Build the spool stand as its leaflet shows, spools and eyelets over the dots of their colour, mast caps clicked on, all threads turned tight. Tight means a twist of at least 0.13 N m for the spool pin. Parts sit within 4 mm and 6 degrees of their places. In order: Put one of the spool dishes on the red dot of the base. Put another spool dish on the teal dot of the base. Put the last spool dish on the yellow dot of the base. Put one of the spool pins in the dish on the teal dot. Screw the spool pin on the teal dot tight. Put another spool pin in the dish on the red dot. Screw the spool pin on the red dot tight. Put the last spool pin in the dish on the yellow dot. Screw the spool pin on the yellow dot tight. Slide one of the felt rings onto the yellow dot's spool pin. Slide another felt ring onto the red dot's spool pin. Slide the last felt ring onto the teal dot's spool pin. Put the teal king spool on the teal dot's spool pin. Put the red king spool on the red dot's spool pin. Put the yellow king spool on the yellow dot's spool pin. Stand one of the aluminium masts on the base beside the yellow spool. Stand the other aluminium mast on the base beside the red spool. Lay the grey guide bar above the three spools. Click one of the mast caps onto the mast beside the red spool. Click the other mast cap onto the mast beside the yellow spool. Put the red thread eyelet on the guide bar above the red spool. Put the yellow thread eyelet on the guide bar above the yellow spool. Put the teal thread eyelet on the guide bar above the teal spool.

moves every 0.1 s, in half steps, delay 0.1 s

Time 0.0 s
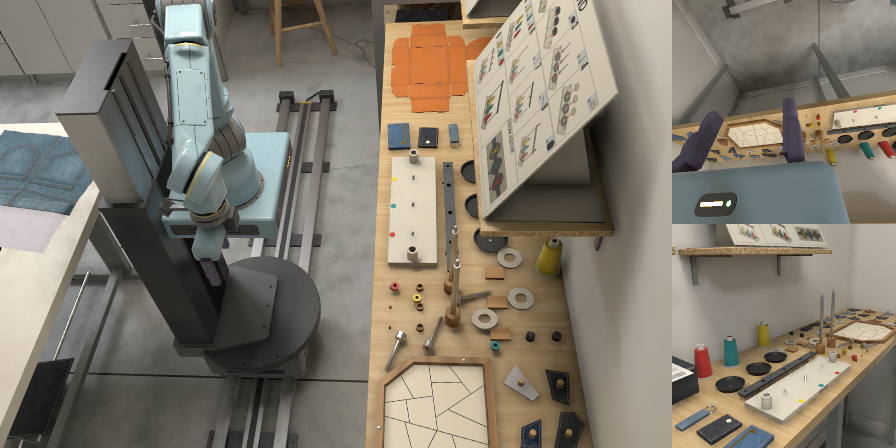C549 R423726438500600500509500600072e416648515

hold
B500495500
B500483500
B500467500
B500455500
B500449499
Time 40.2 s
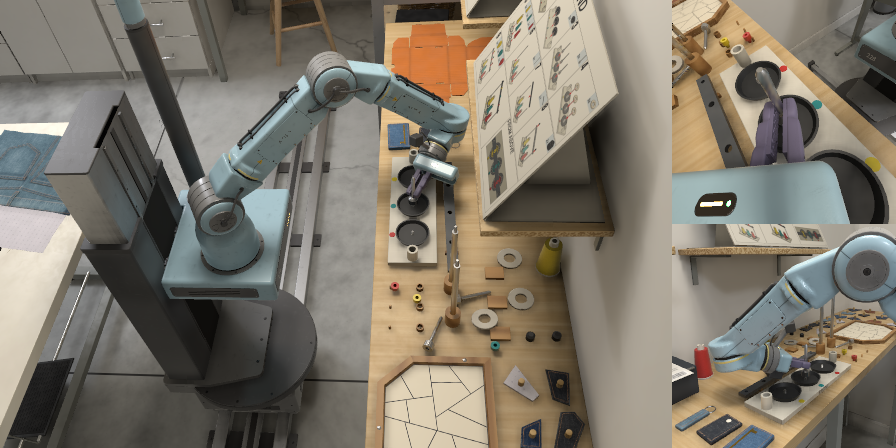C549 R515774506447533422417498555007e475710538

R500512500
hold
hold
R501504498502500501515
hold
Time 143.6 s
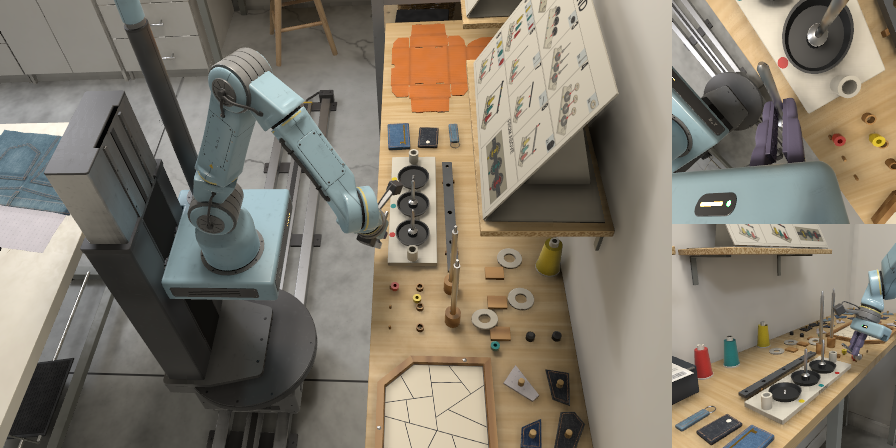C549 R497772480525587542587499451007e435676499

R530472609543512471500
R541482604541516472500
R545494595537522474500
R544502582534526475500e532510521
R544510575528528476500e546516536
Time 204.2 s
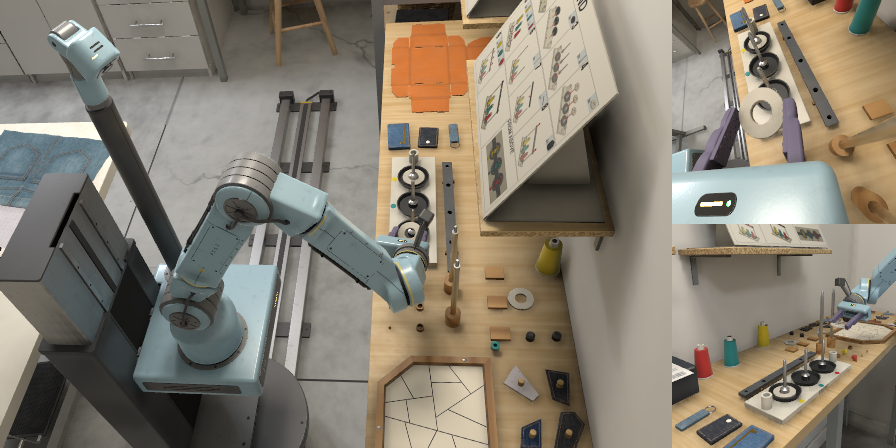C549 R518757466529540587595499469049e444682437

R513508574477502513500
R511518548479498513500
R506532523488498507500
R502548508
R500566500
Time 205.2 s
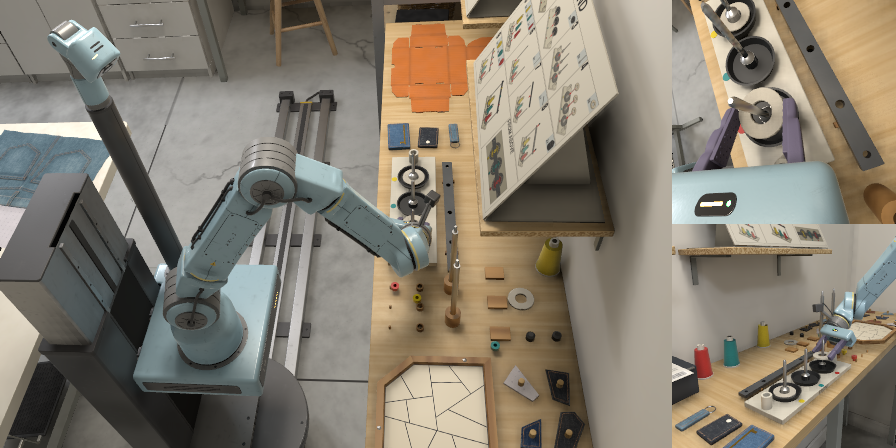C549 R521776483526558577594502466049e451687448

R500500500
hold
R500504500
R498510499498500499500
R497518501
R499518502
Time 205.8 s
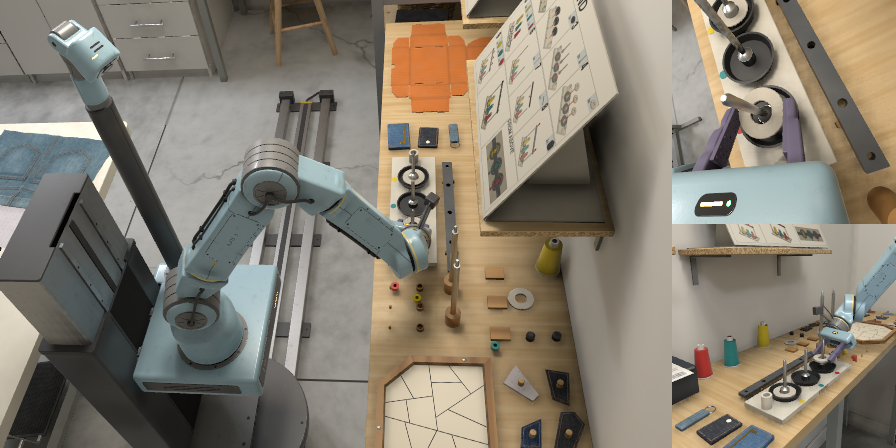C549 R521778483526558577594502466049e452687448

R500514500
hold
hold
hold
R500500500501500498513
hold
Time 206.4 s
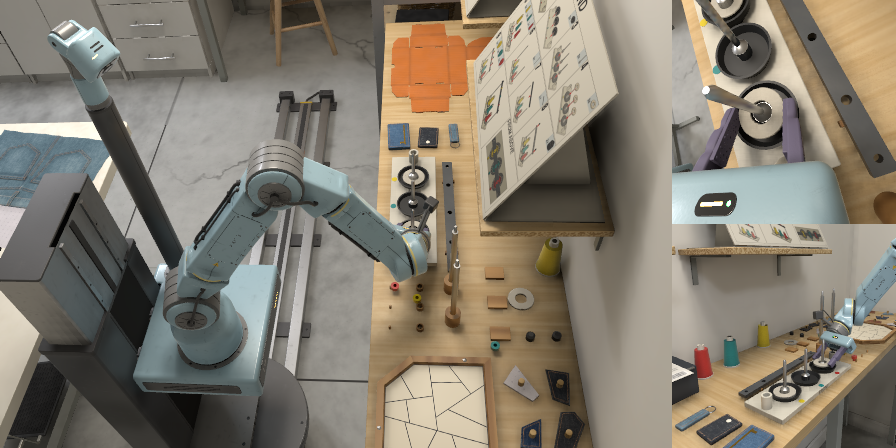C549 R521780483526558577594502467049e454689448

hold
hold
R502496501
R506484499
R506464499
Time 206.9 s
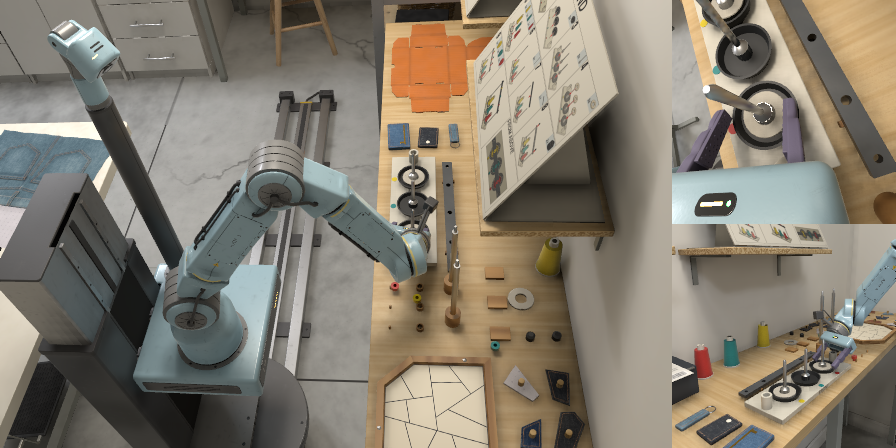C549 R521780483527558577594501467062e454689448

R503438499
R500420500
R498416499
R498430492500502500504
R497458469502508501500
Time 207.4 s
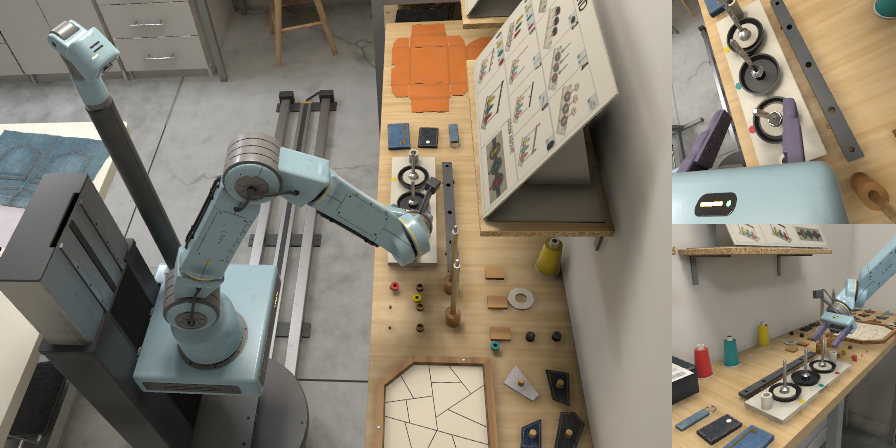C549 R522763483527558577594501467062e444682448

R495478443504516501500
R491490417507520500500
R489492401507516504500
R492490393500504514500
R493488396494488523500e521512476
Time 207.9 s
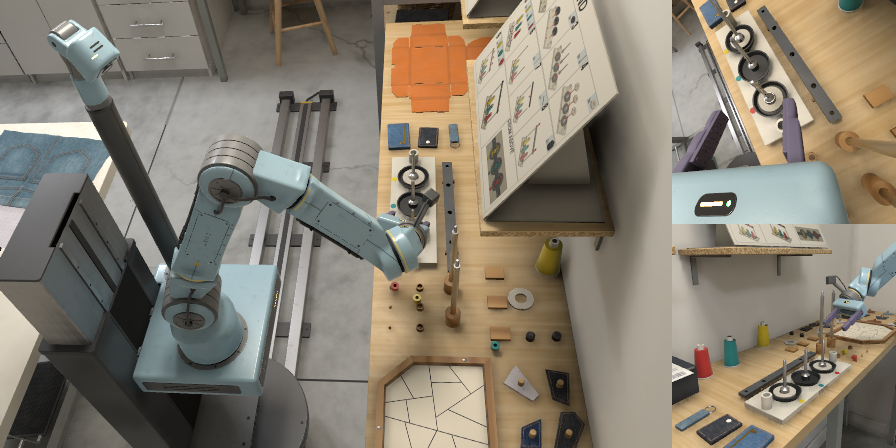C549 R520756466536555575589504455066e438679442

R492486401492476530500e541522475
R493488406488470535500e554530466
R498488410485468536500
R503490413484466535500
R520500417481466528500
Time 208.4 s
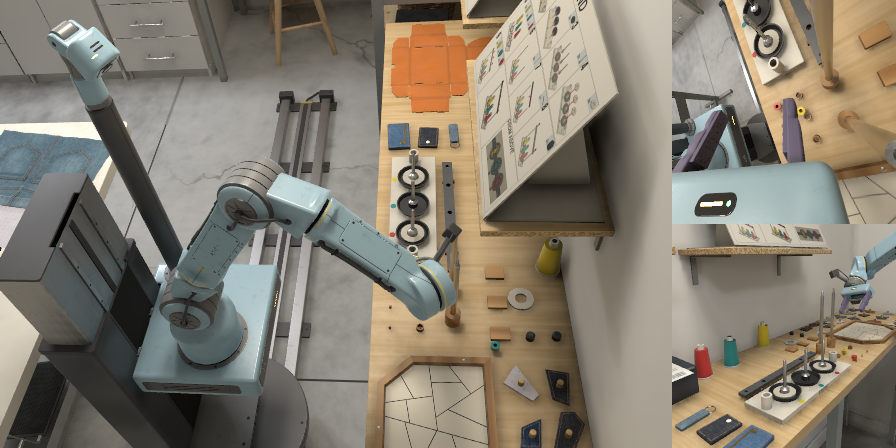C549 R518752439503567574592526472066e448685433

R541512421481468518500
R561526435479468505500
R579540450479470488500
R592548470485478476500
R597554488492486468500
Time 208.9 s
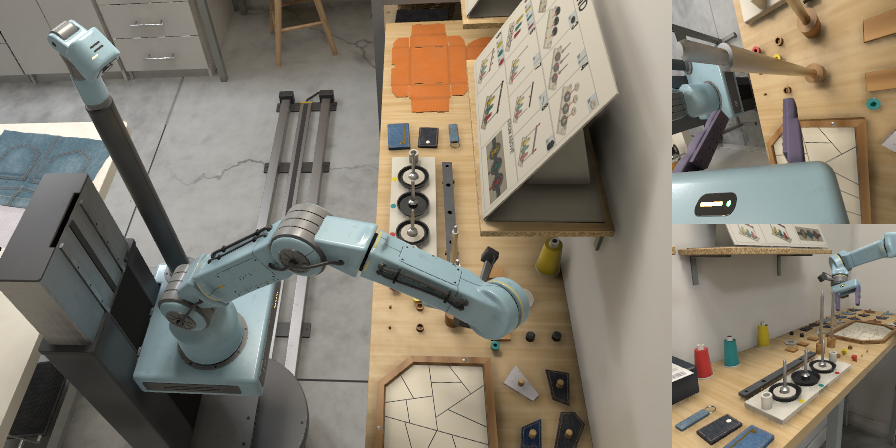C549 R530756419476579557594533494066e467704421

R599556506501500467500
R598554522511518469500
R595552535519534472500
R591546544524548475500
R582540550527554477500
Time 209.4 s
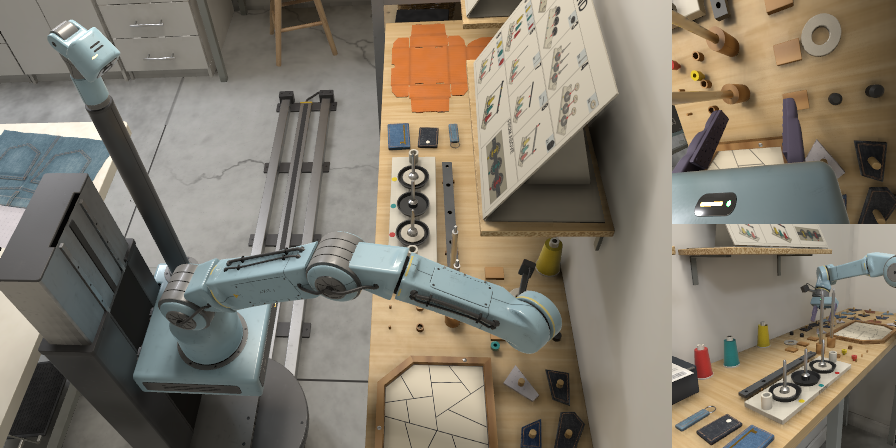C549 R556771421502580560599508487066e479719419

R574534552529558478500
R563530550528558480500
R545520537520546485500
R528514523514532490500
R514506514508518496500
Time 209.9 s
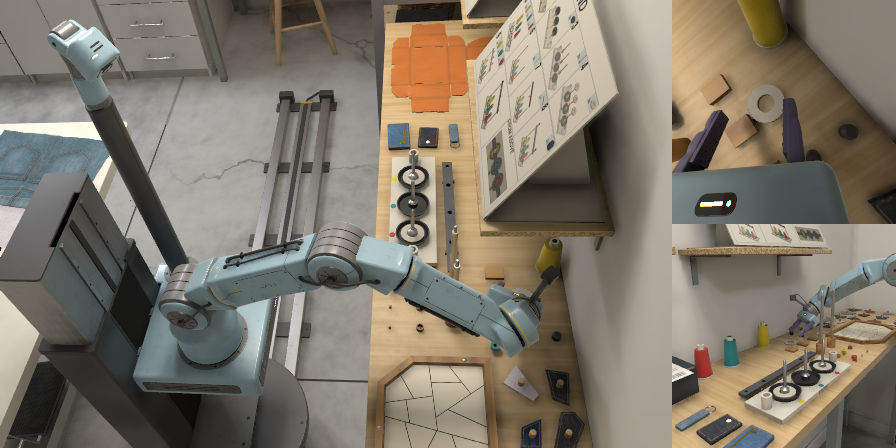C549 R573780433546561565582500442066e478717424

hold
hold
hold
R499512502499500497500
R498524503
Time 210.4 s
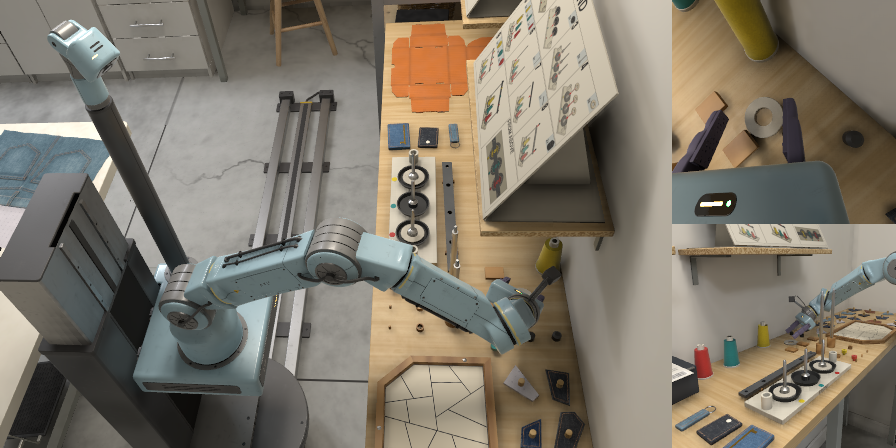C549 R575780434552558563577500436066e478716425

R498530503501500498500
R498528503
R495524504
R494516506
hold
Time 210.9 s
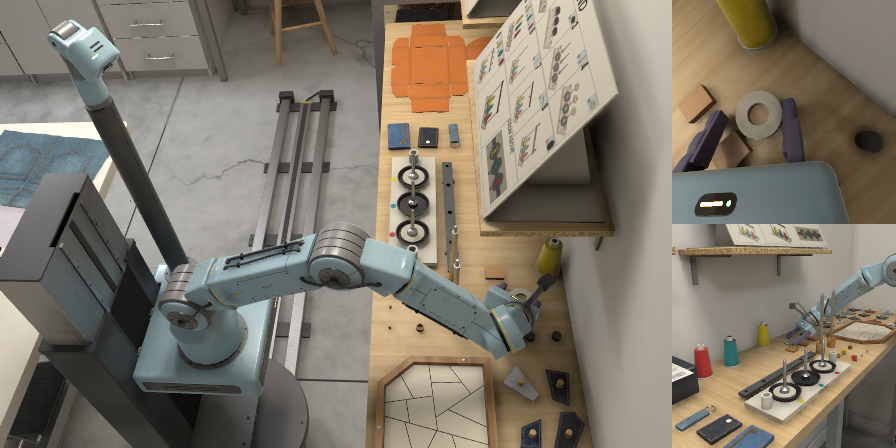C549 R574787435553557563577499436066e479718424

hold
R499506502498498499485
hold
hold
hold
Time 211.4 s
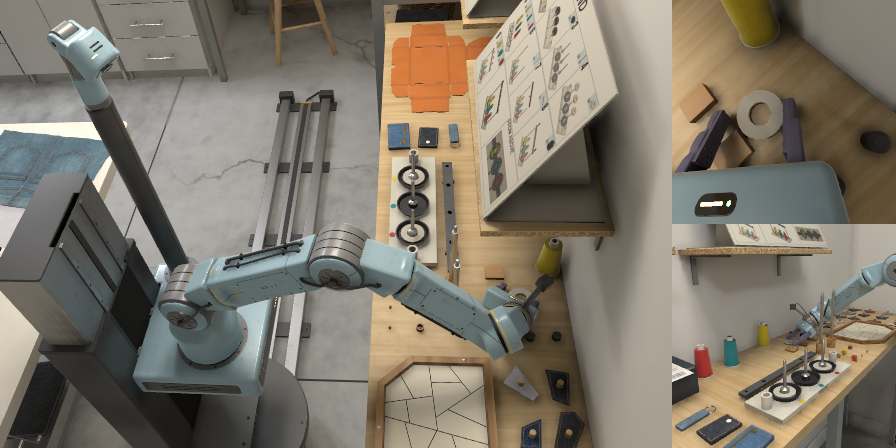C549 R574787436553556564577500436062e479718423

hold
R502506497497502501494
hold
R502506497498500499500
R502504497498500499490
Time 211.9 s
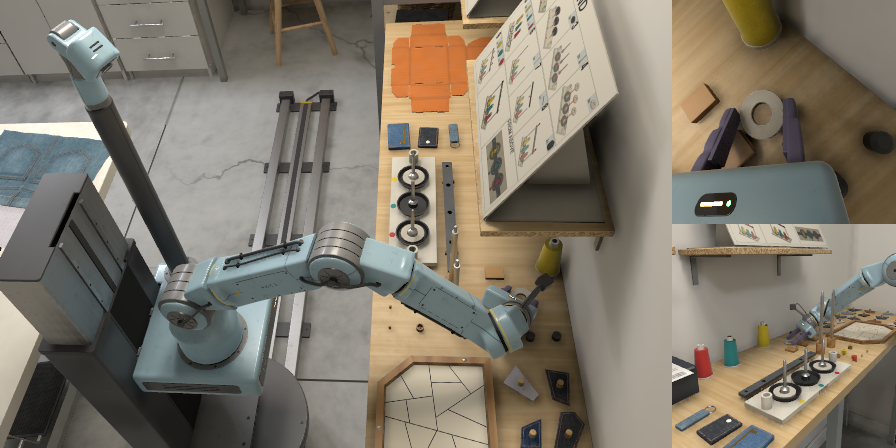C549 R573788436552557563577500436050e479717424

R502494497
R501484498498500499504
R500484500
hold
R502500501500500500497
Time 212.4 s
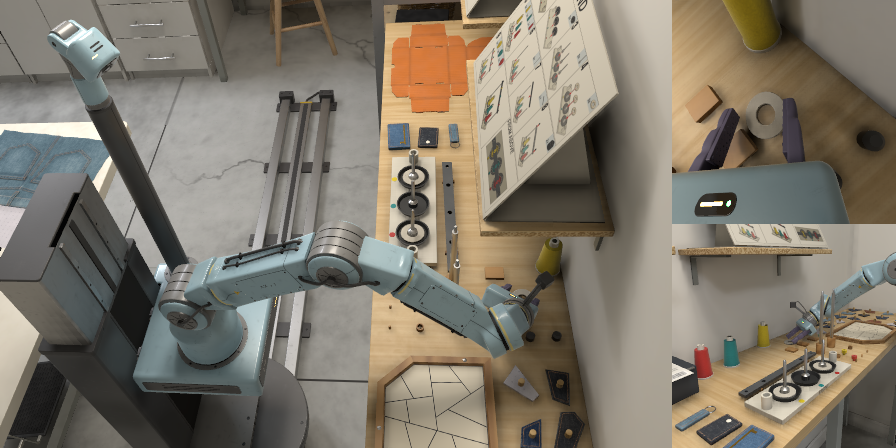C549 R574785436553557563577499436052e478716424

hold
hold
hold
hold
R502490497499500502516
R503482495
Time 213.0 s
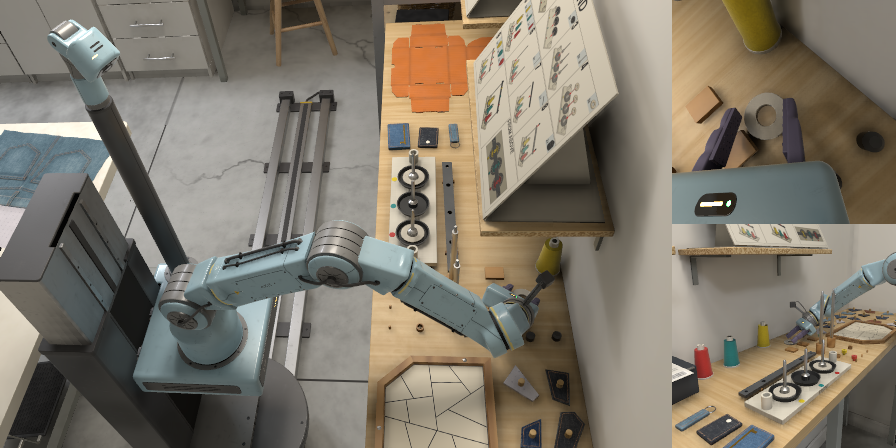C549 R574785436553557563577499436049e478716424

R503480495
R503484495499502502500
R504490498
R503496499500500500500
hold
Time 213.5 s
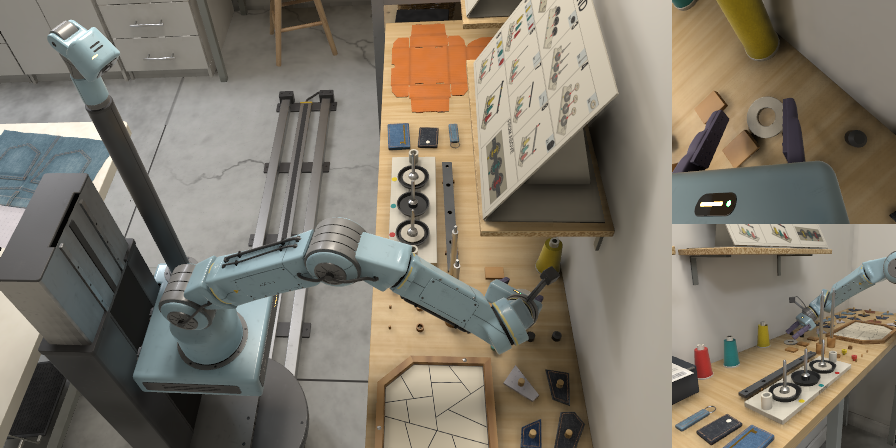C549 R575781435552558562577500436065e478715425

hold
R498506496500516500500
R498512492500530500500
R497520493500526500500
R498530496500518500500
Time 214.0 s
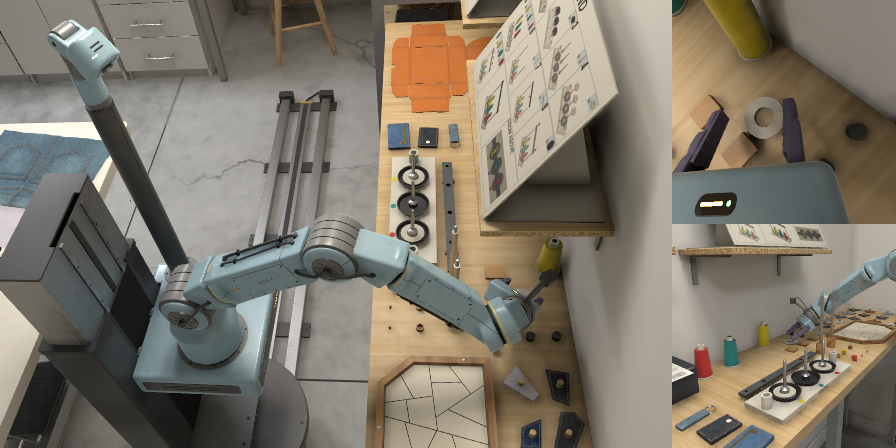C549 R575782434559558556569500428065e476713426

R496528502
R494518508
R497510505
R499504502
R499504502500500500500
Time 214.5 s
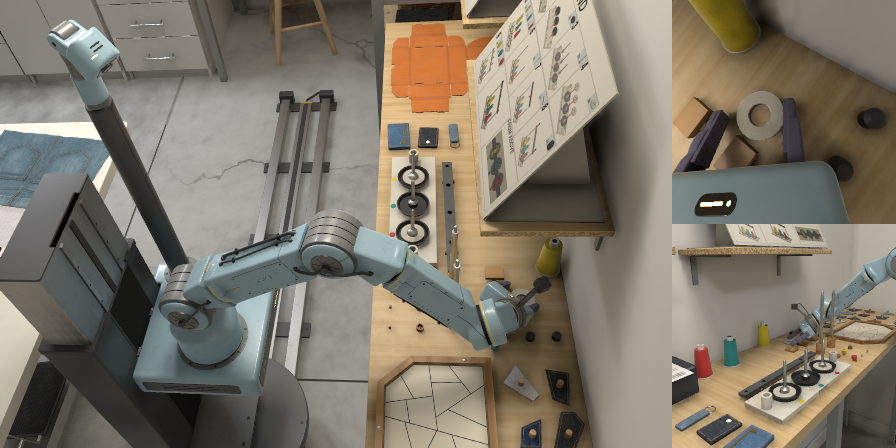C549 R574788434564558552563500422065e476712427

R499504502500500500497
hold
R499504502499500502494
hold
R500504500500500500503
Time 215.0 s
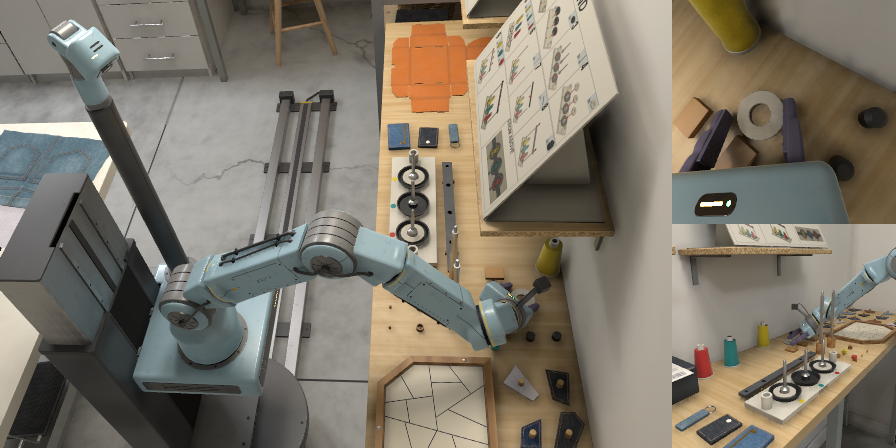C549 R574788434564557551563500422059e476712427

R500504500500498500491
hold
hold
hold
R500504500500500500497
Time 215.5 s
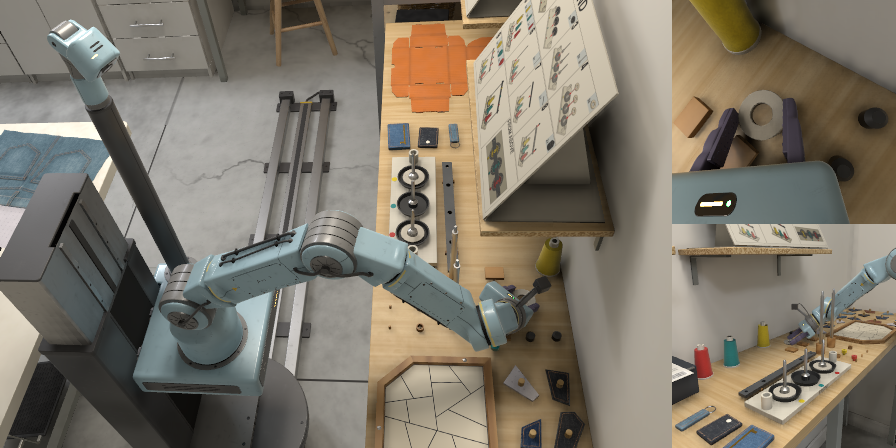C549 R574788434563557552563500423051e476712426

hold
R500502500
R500492500
R500482500
hold
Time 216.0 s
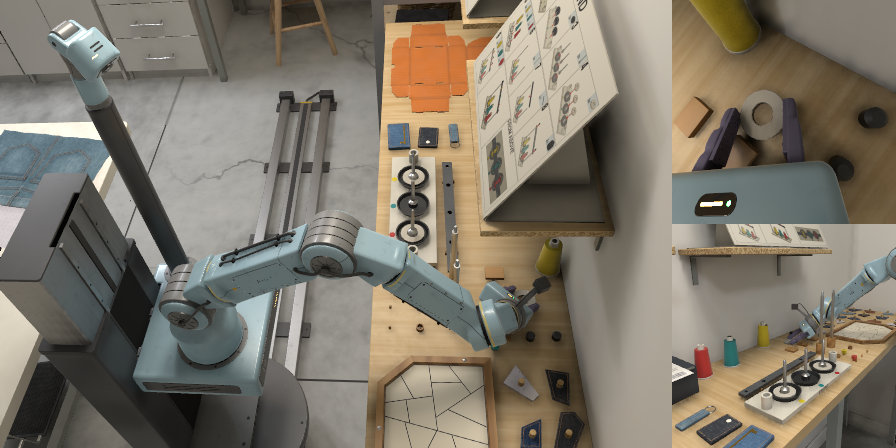C549 R574787434564557552563500422049e476712426

R502494501
hold
hold
R494490498497490501500
R486478493496476502500
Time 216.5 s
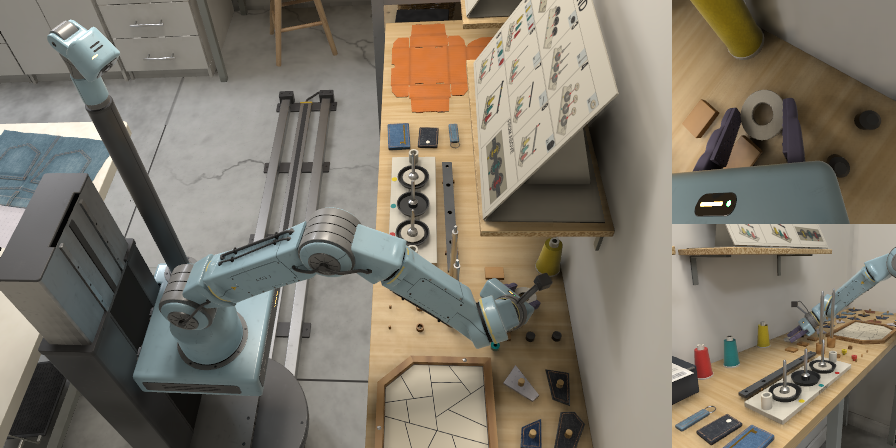C549 R574785434563557552563500423049e475711427

R469474482492458504500
R454480472487442506500
R441484463482432505500
R432490454479428505500
R428492449476426503500
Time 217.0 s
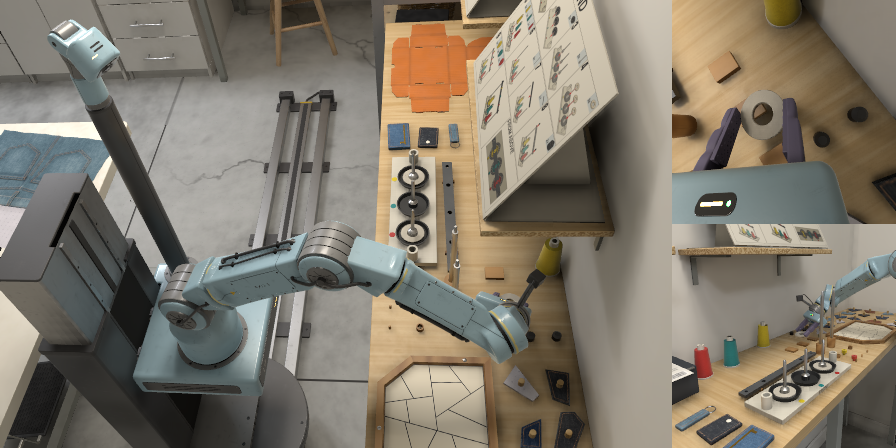C549 R564779429535565567590496456049e475713420

R421492445472420498500
R415492440468416493500
R409490439467414488500
R404486443466408482500
R404486464471406478500
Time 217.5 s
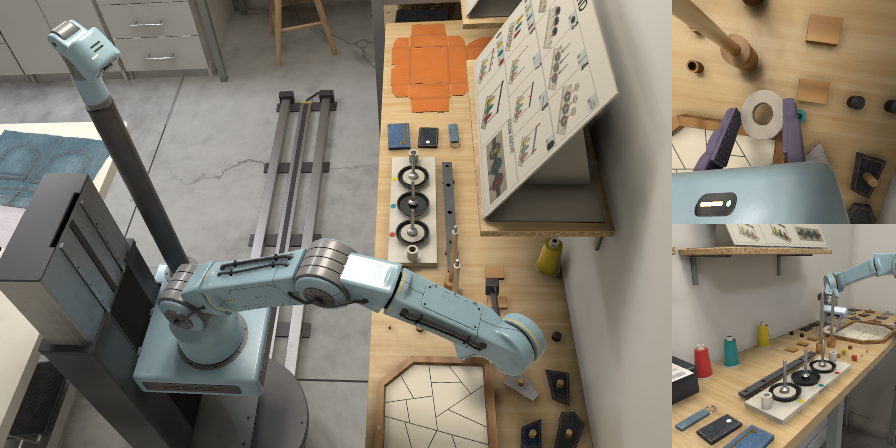C549 R542777413490583556595491531049e473714413

R405488491477402477500
R403486519481400475500
R410486541484402477500
R417486560489402481500
R428488572492404483500
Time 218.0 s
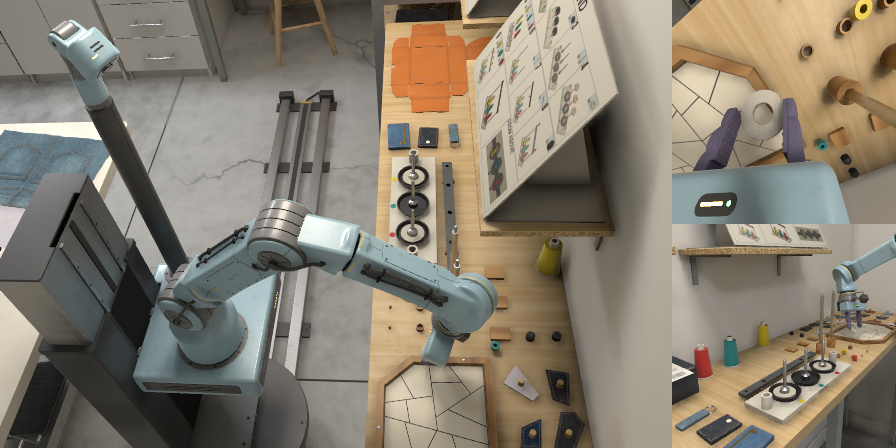C549 R516773413476595519531489594049e455693420

R441484581493402488500
R454478587493400493500
R473474588491400499500
R487470588487402501500
R504470587483402501500
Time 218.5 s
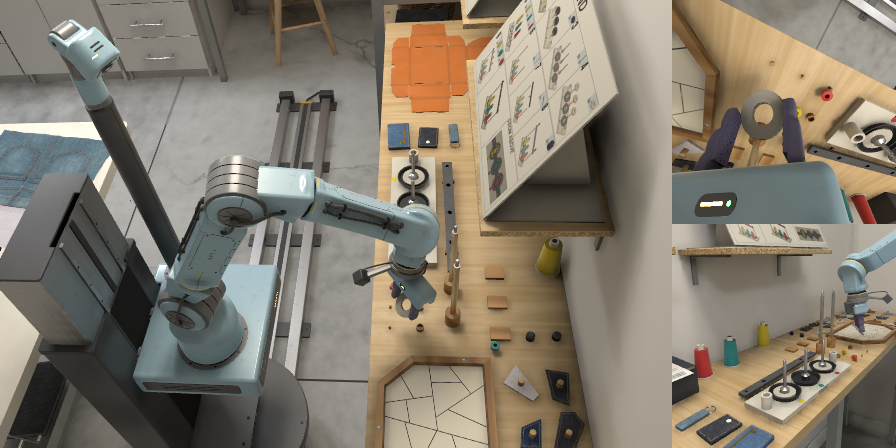C549 R502768435481598492442495581049e439680433

R514468587480404501500
R525466589477404499500
R534466590473404497500
R534468593471404493500
R535474596470404487500
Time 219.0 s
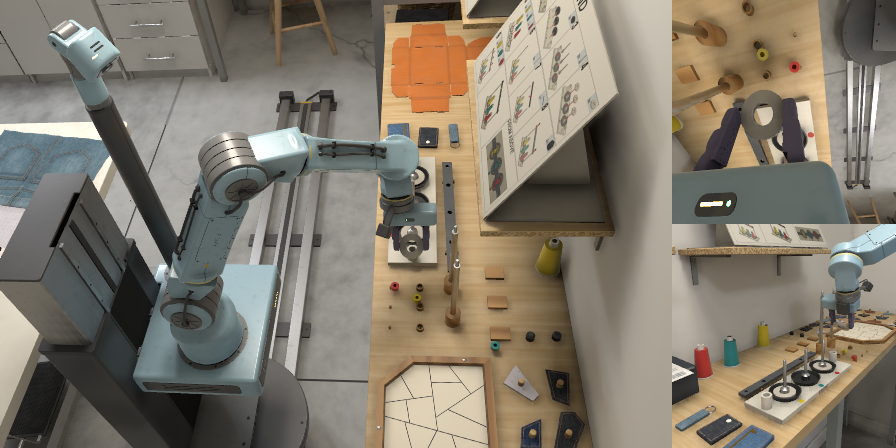C549 R507759459503593463400504501049e438679445

R531482598466406482500
R527492603464408478500
R522504604465414474500
R515512599466424468500e502506533
R509518580473442468500
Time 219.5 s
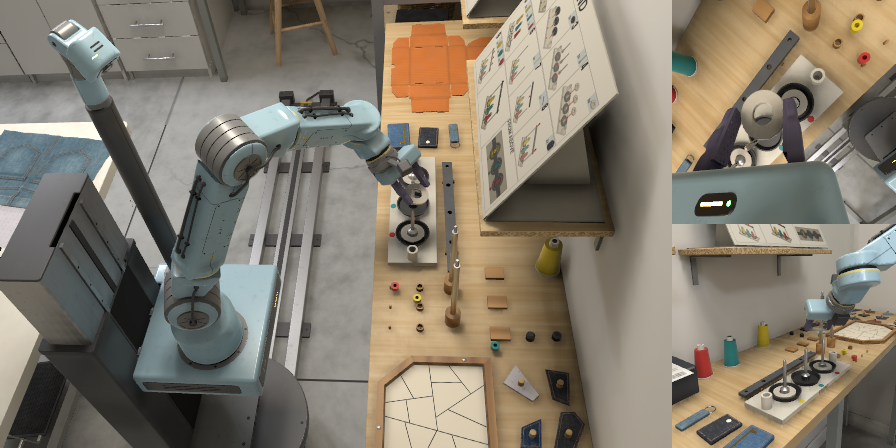C549 R515755486555574460438504422049e436679456

R504520558483462474500
R500530532491480484500
R499544512497492493500
R502558501
R501568498
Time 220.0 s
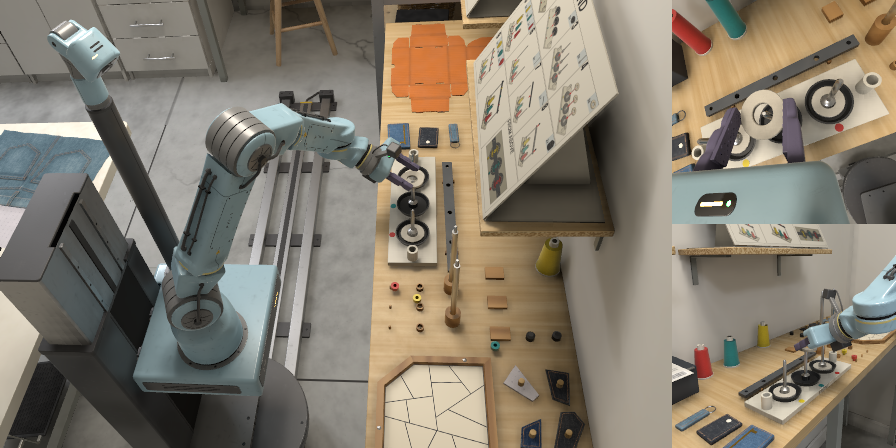C549 R516762500579555473467500406049e439682463

R501564498
R499550497
R500526500
R500508500
hold
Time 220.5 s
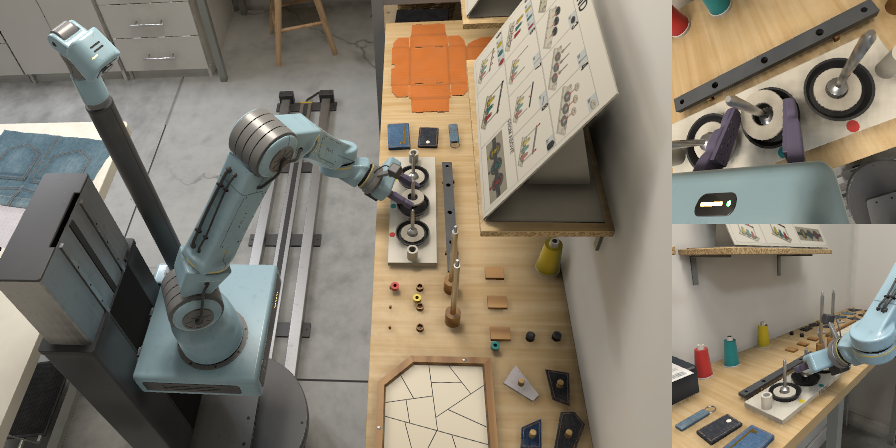C549 R516776500579555473467501406049e447687467

hold
R500510500501500503500
R502518501501500506500
R502520501
R500514500
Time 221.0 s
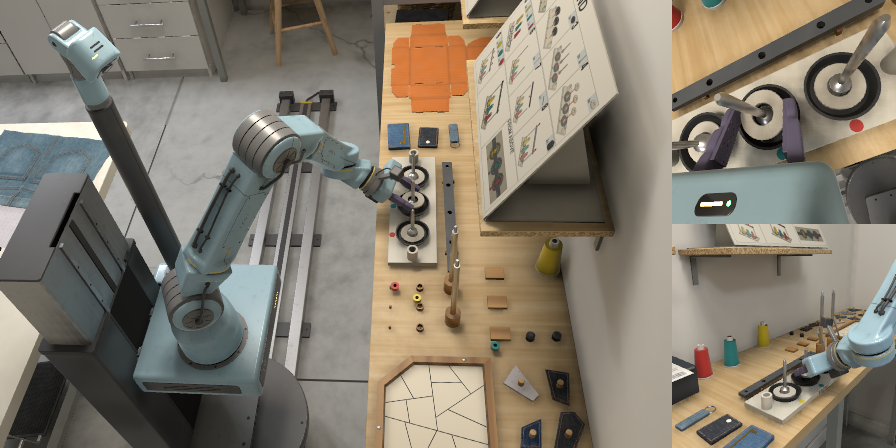C549 R516779500577558473467500406049e448688467

hold
R500502500
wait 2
R500500500499500502514
hold
R500500500500500500500
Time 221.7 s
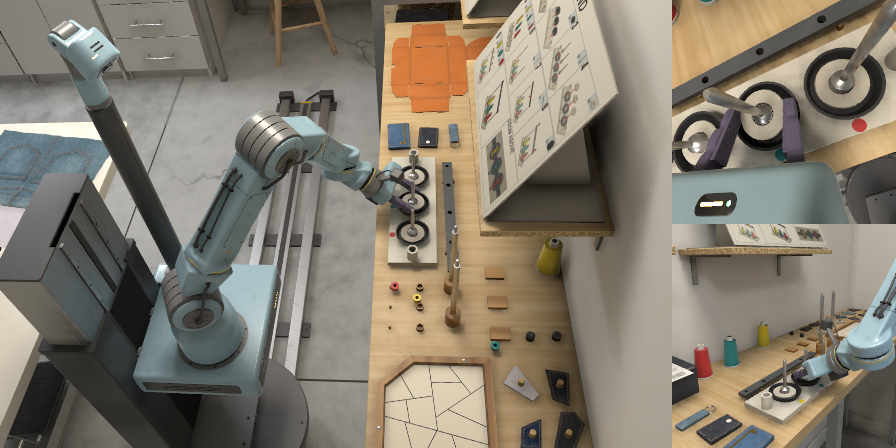C549 R516780500577558473467500406050e449689468

hold
R498494499
R498484496
R499462494
R499434497e465472474
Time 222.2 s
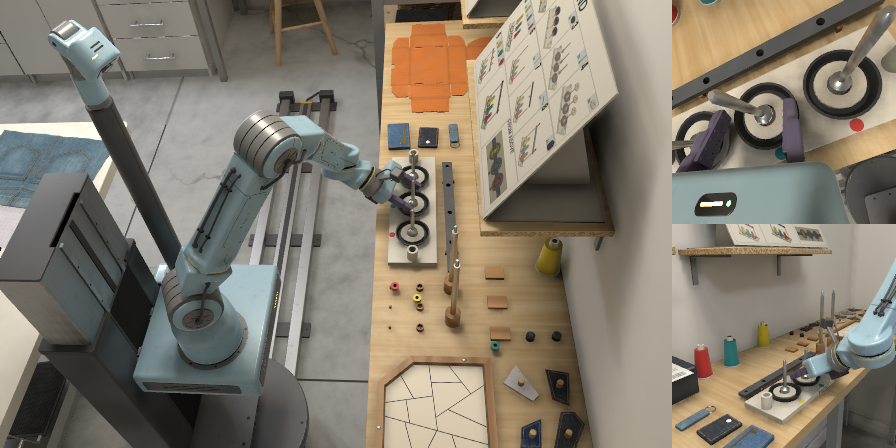C549 R516779500577558473467500406063e448688467

R498418499
R499418497
R512436501500502500467
R532462502
R558488503500506500500
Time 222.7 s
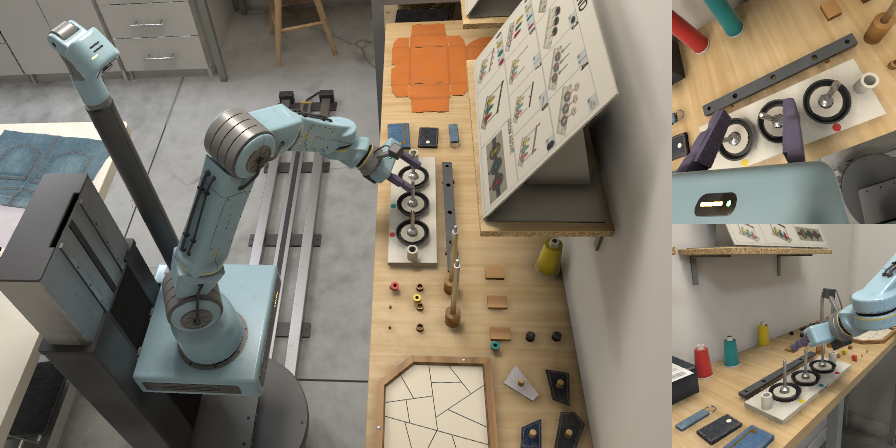C549 R517760499577558472466500406062e438681461

R583502502500510500500
R598508505499512502500
R605506505499516502500
R602502506500518500500e571560526
R602502506501516498500
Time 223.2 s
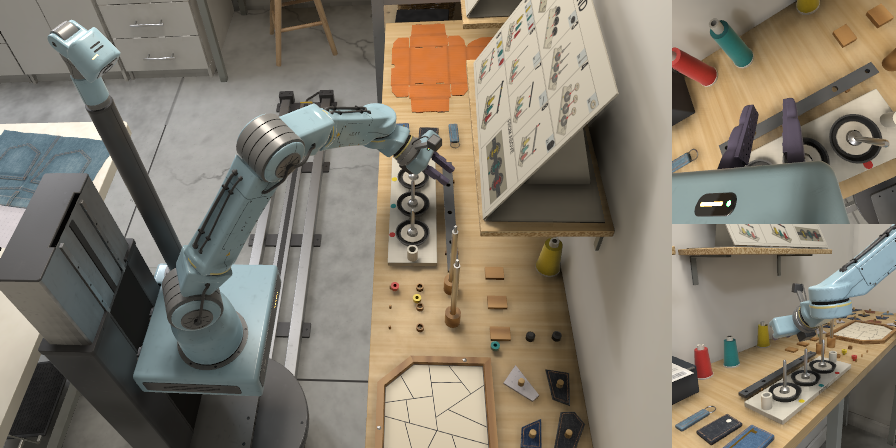C549 R539759500573559465457499410030e452690466

R602504506500512500500
R604504507500510500500
R596504504501508498500
R584502504501506498500
R573502506500506500500
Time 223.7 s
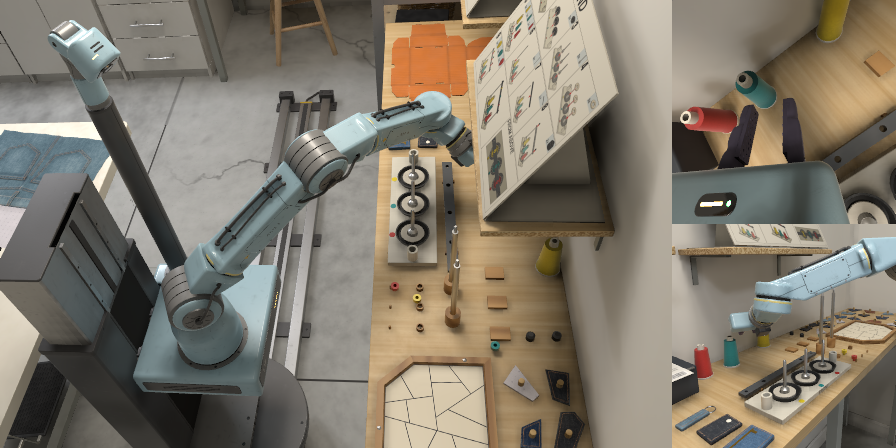C549 R567760502568559456446499416030e470710475

R560504504
R543504505501502498500
R522498500
hold
R500498500498500499500
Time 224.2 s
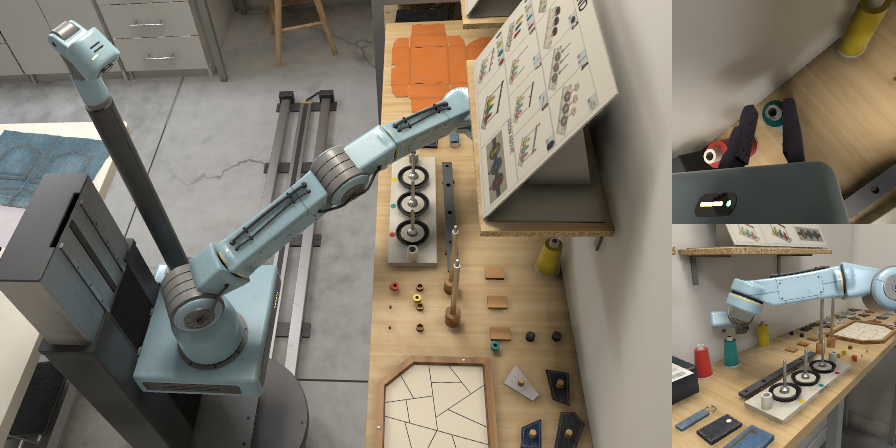C549 R581761502566559454443500418030e478727482

hold
hold
R503508502
R505516503
R504524505502500501500
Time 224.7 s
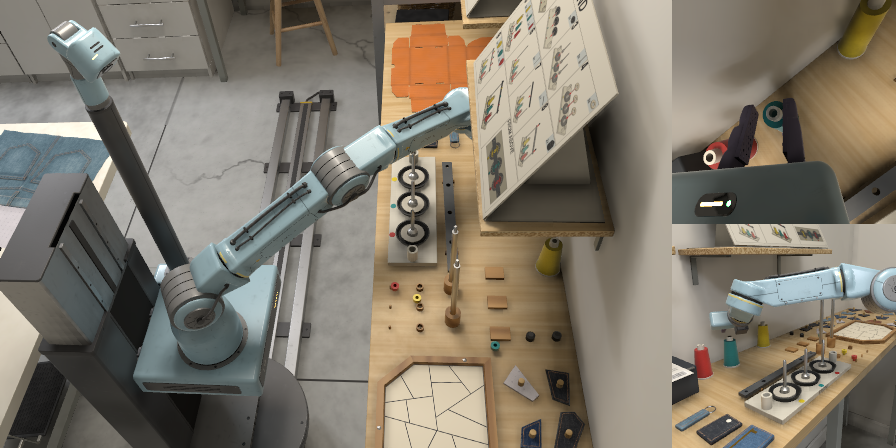C549 R581761503567558454443500418030e478728482

R502524504
R504520505
R506512506
hold
R501502503
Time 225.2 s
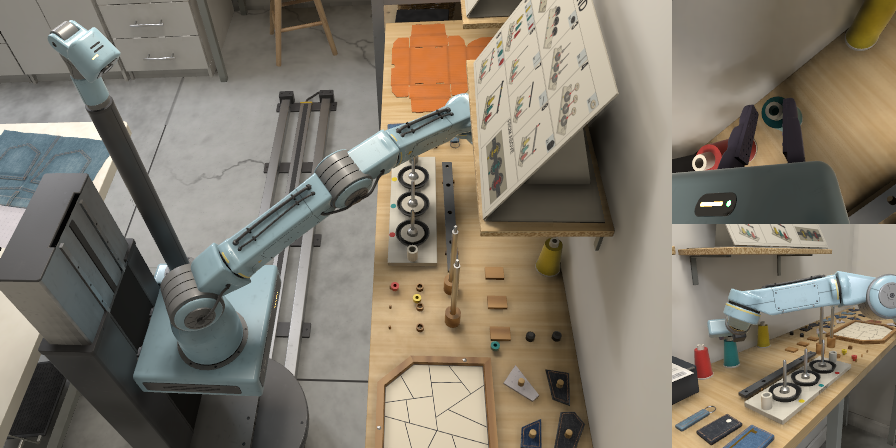C549 R582766504566559454443500418030e479732484

hold
R500500500500500500471
hold
hold
hold
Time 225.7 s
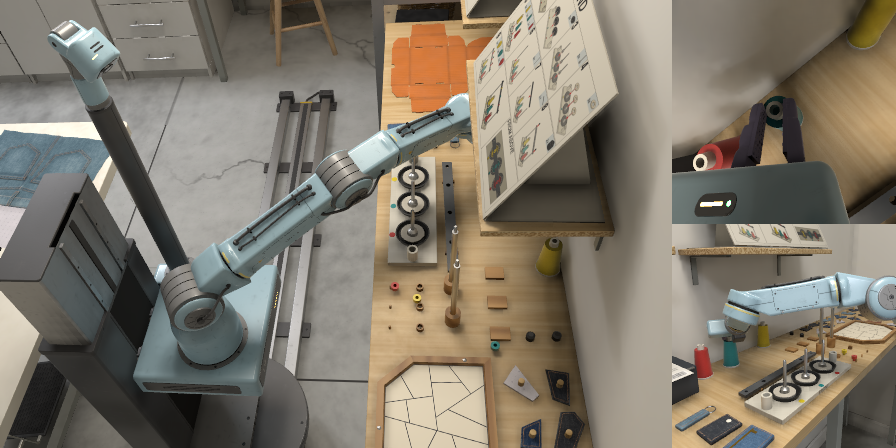C549 R582766504566559454443500418018e479732484

hold
hold
R500494500
R500484500
R500480500
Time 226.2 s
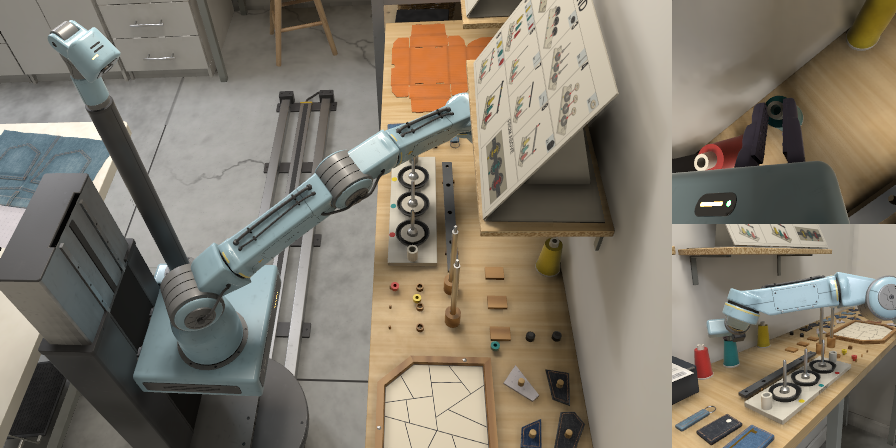C549 R582766504566559454443500418017e479732484

hold
R500498500
hold
hold
R486492500
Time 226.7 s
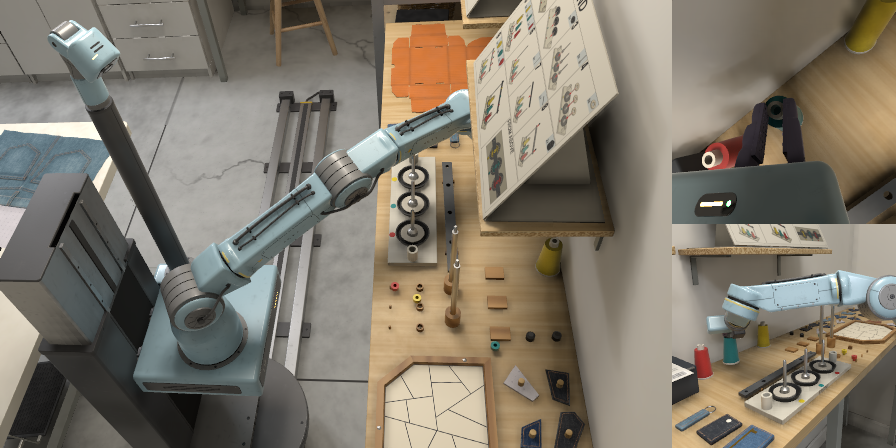C549 R582764504566559454443500418017e479732484

R467482499499500497500e481444478
R446472502499498494500e468420469
R431472502498496496500
R415468501498496496500
R403466500501498496500
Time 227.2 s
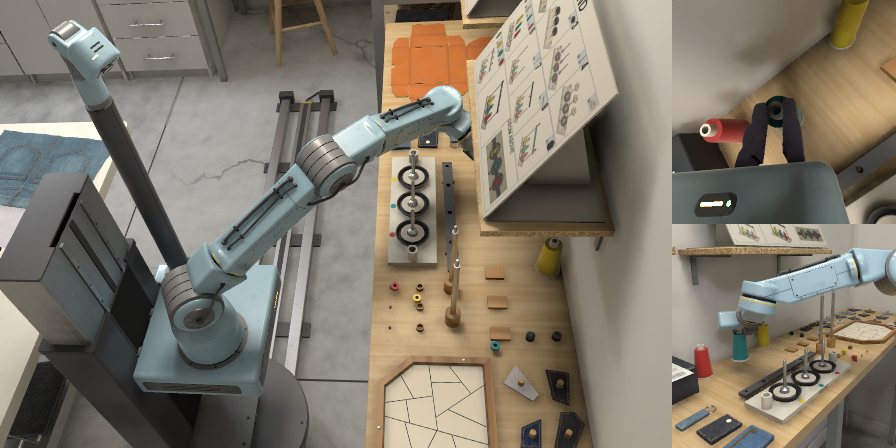C549 R569758505569556455445501417017e472716479

R401462501499498497500
R399456500499498497500
R401448501500500500500
R405440501
R408442501501502506500e437450479
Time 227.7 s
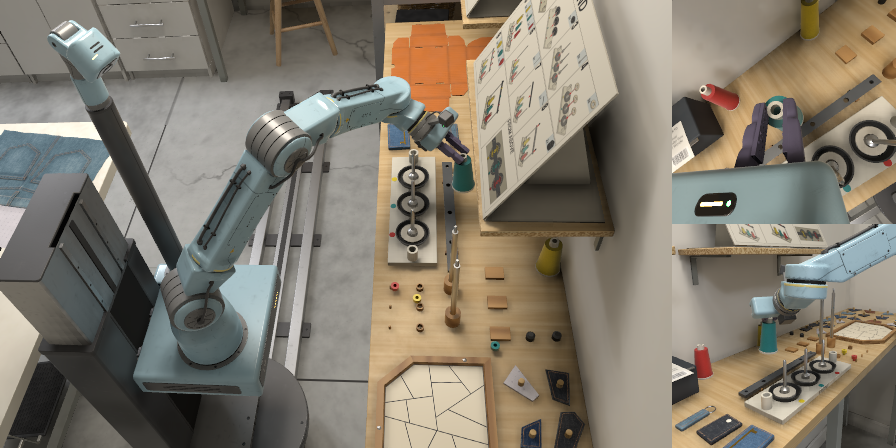C549 R542746505572554456447502415017e453693472

R403450500502504508500e438456478
R410468498502504508500e443464481
R421486500500504507500
R446500498
R474508499
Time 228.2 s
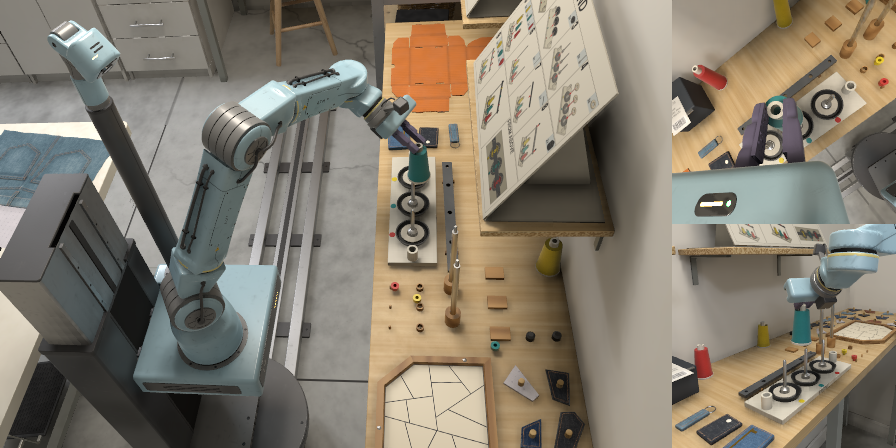C549 R519736504568558455445500417017e436682467

R493510500
R499506502
hold
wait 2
R504510498502500501500
R507518497
